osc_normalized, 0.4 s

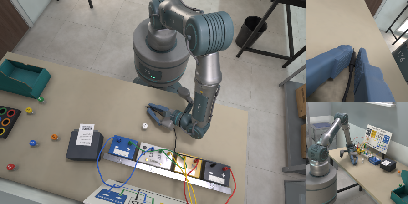R 389 122 19, -12 -91 -39, -99 7 13, 10. Base. Camera 712 258 830, -39 -16 -91, -45 89 4

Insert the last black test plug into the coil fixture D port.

[-0.001, -0.029, 0.219, 0.126, -0.161, -0.151, 0.85, 0.000, 0.000, 0.000]
